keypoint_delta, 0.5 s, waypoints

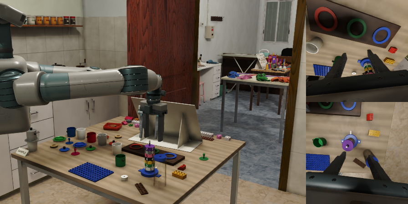R 5 502 1440, 0 100 0, 75 0 -66, 75. L -22 583 1676, -7 94 -33, 98 0 -20, 71. Base. Camera 710, 0 23 97, 100 -1 0

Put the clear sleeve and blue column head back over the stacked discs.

R530528419500499499500499499 L501500500498501499499500501 B500500500
